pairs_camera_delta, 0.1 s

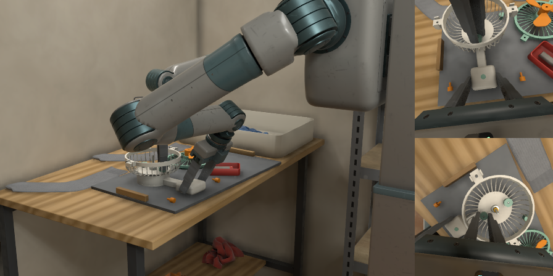R -137 83 1674, 0 97 25, -25 -24 94, 23. L -44 139 1615, -40 77 50, 60 -19 78, 72. Base. Camera 569, 0 -97 -25

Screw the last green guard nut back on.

R: position x=+0 y=+0 z=-1 rotation rx=+0.0 ry=+12.1 rz=+3.0 grip=-9 | L: position x=+0 y=+0 z=+0 rotation rx=+0.0 ry=+0.2 rz=+0.2 grip=-10 | base forward=+0 left=+0 turn_left=+0.0
